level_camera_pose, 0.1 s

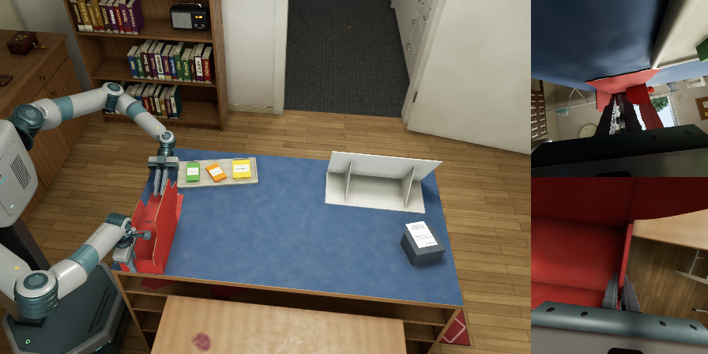R -479 1403 893, 0 100 0, -8 0 -100, 8. L -442 1377 1239, -5 34 -94, 100 -5 -7, 16. Base. Camera 1429, 0 72 70, 100 -1 0
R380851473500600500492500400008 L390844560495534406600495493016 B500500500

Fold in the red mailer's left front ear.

R380851473500600500493500400000 L372845559497534406599489493016
